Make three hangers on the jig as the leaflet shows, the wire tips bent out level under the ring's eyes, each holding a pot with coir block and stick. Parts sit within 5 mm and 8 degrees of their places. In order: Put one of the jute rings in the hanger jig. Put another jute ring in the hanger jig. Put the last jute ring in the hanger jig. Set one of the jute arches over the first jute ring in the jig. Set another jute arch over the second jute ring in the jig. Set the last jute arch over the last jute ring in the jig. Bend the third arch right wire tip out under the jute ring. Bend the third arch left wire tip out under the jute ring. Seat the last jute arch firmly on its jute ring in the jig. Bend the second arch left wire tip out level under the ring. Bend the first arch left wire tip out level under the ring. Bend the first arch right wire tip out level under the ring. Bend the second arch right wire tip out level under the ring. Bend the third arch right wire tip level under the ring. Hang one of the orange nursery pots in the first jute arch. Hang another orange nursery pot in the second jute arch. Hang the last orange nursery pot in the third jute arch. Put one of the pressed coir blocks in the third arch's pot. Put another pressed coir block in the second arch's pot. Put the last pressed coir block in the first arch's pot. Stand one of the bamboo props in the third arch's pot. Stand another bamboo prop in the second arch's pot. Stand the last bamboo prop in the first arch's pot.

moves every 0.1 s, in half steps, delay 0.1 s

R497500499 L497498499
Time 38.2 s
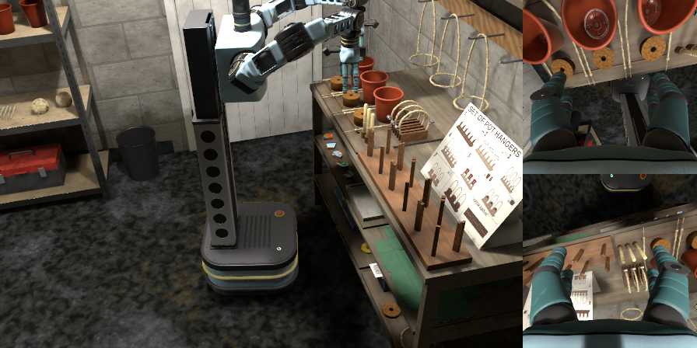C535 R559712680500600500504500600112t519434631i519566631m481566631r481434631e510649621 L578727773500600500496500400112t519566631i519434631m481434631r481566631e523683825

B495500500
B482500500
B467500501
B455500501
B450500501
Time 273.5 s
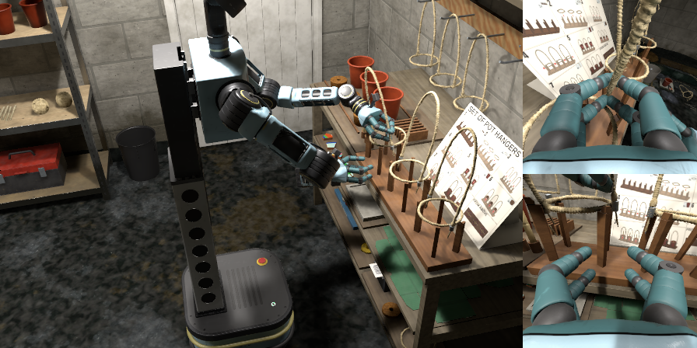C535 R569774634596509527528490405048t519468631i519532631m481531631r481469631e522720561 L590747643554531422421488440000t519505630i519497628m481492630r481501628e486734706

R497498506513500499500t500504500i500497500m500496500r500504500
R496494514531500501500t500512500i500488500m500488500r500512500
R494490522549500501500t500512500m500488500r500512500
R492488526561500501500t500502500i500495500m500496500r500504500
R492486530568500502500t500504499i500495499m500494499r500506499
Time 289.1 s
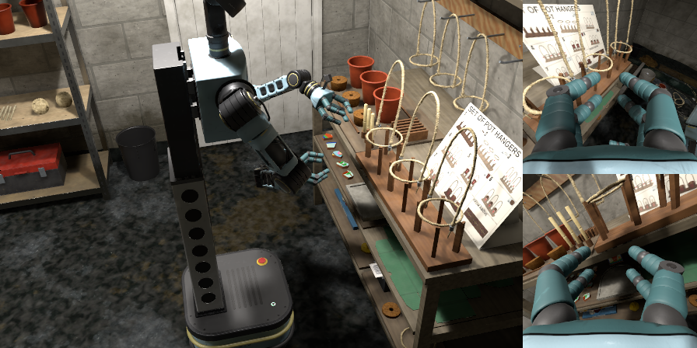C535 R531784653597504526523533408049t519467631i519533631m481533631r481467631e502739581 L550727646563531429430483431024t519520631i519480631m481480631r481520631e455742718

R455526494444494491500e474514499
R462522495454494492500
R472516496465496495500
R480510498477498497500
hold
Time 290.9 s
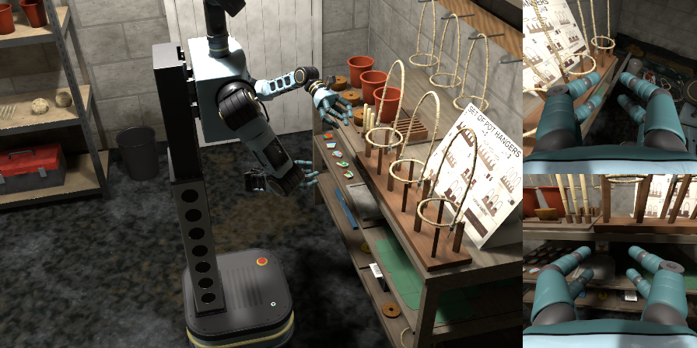C535 R524789652596509527527500404049t519467631i519533631m481533631r481467631e498741581 L548725633542539418415486449024t519520631i519480631m481480631r481520631e474735722

L475500461538550510500e616408527
L478502483544548511500e613392526
L485502506550544514500e607374525
L495498531555540514500e596360525
L505490555556532516500e580350522
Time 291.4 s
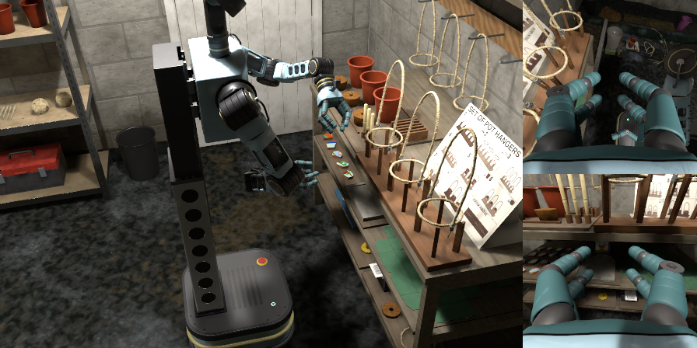C535 R524789652596509527527500404049t519467631i519533631m481533631r481467631e498741581 L543726628512564424403490476024t519520631i519480631m481480631r481520631e496714728

L514476575556524516500e563342521
L522460589554514517500e545336518
L526444599550506514500e527340514
Re502498499 L527430600545498513500e512348509
L526418599539494512500e497360506
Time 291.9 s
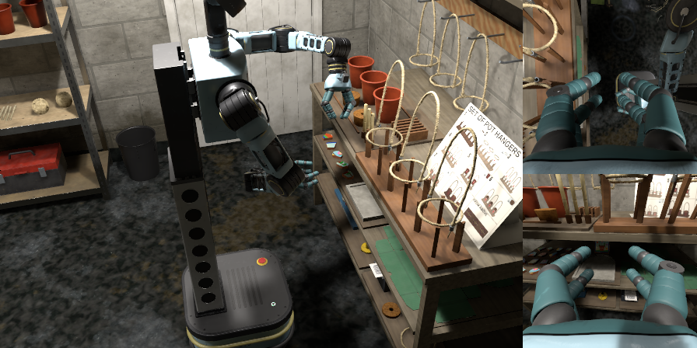C535 R524789652596509527527500404049t519467631i519533631m481533631r481467631e498741581 L546720645495588452402486485024t519520631i519480631m481480631r481520631e505682732

L522410592531490510500e489374502
L517410580526490508500e481388499
L511414570520488507500e478406499
L507426556515490505500e477424497
L503440540511492503500e480444498
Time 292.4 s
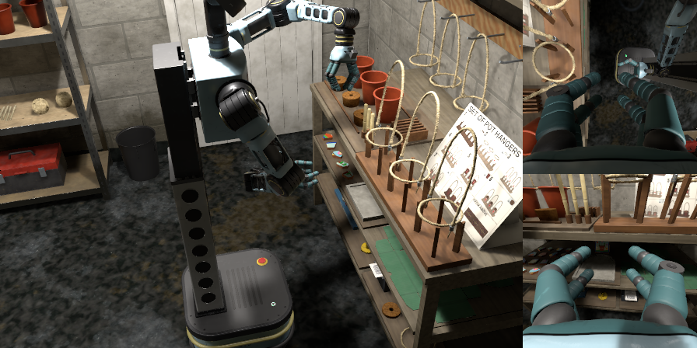C535 R524789652596509527527500404049t519467631i519533631m481533631r481467631e498741581 L551704663491595470404484475024t519520631i519480631m481480631r481520631e501660733

L499458526505494501500e487464498
L499476514e493482500
L499488505e497490499
hold
hold
